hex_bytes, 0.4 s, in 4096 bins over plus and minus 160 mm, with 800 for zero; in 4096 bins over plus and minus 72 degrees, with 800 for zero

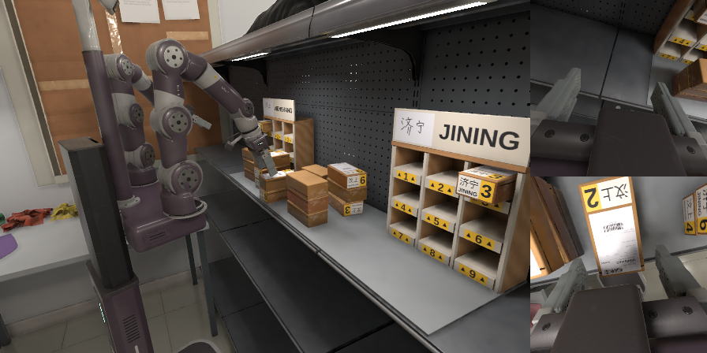R -11 303 1020, 32 94 12, 37 0 -93, 91. L -301 194 1436, 71 56 42, 50 0 -87, 94. Base. Camera 423, -2 31 95, 100 6 0

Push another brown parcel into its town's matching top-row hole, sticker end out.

8107EE9CA800800800084800800800800800800000800800800
